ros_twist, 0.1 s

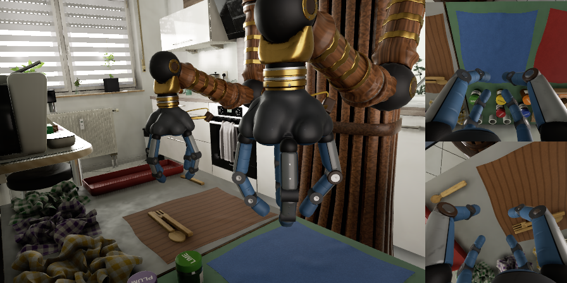R 541 -214 849, 0 0 -100, 98 21 0, 91, tips 0 -61 179, 50 0 179, 0 50 179, -52 0 179. L 645 193 898, 0 0 -100, -57 82 0, 44, tips 0 32 179, 31 0 179, 0 -32 179, -32 0 179. Base. Camera 1019 409 1100, -70 -68 -22, -69 72 -5

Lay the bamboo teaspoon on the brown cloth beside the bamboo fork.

right_twist: {linear: {x: -0.045, y: -0.039, z: -0.001}, angular: {x: -0.02, y: 0.00, z: 0.16}}
right_gripper: {position: 0.068}
right_thumb: {thumb_x: 0.000, thumb_y: 0.045, thumb_z: -0.005}
right_index: {index_x: -0.040, index_y: 0.000, index_z: -0.005}
right_middle: {middle_x: 0.000, middle_y: -0.040, middle_z: -0.005}
right_ring: {ring_x: 0.040, ring_y: 0.000, ring_z: -0.005}
left_twist: {linear: {x: 0.000, y: 0.000, z: 0.000}, angular: {x: 0.00, y: 0.00, z: 0.00}}
left_gripper: {position: 0.044}
left_thumb: {thumb_x: 0.000, thumb_y: 0.000, thumb_z: 0.000}
left_index: {index_x: 0.000, index_y: 0.000, index_z: 0.000}
left_middle: {middle_x: 0.000, middle_y: 0.000, middle_z: 0.000}
left_ring: {ring_x: 0.000, ring_y: 0.000, ring_z: 0.000}
cmd_vel: {linear: {x: 0.000, y: 0.000}, angular: {z: 0.00}}
